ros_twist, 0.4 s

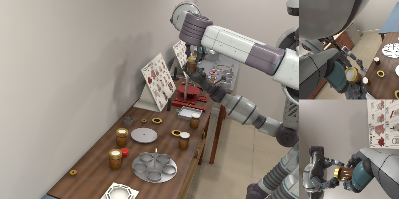R 551 -208 353, 25 67 70, 93 -36 1, 48, tips 20 24 153, 34 92 154, 9 92 154. L 551 -205 410, -2 1 -100, 85 -52 -2, 49, tips 22 -22 153, 34 -93 155, 8 -89 154. Base. Camera 307 1305 862, 27 -86 -43, -94 -33 7

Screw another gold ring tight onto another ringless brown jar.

right_twist: {linear: {x: 0.000, y: 0.000, z: 0.000}, angular: {x: 0.00, y: 0.00, z: 0.00}}
right_gripper: {position: 0.033}
right_thumb: {thumb_x: 0.000, thumb_y: 0.000, thumb_z: 0.000}
right_index: {index_x: 0.000, index_y: 0.000, index_z: 0.000}
right_middle: {middle_x: 0.000, middle_y: 0.000, middle_z: 0.000}
left_twist: {linear: {x: 0.000, y: 0.001, z: 0.001}, angular: {x: 0.00, y: 0.00, z: -0.12}}
left_gripper: {position: 0.033}
left_thumb: {thumb_x: 0.000, thumb_y: 0.000, thumb_z: 0.000}
left_index: {index_x: 0.000, index_y: 0.000, index_z: 0.000}
left_middle: {middle_x: 0.000, middle_y: 0.000, middle_z: 0.000}
cmd_vel: {linear: {x: 0.000, y: 0.000}, angular: {z: 0.000}}
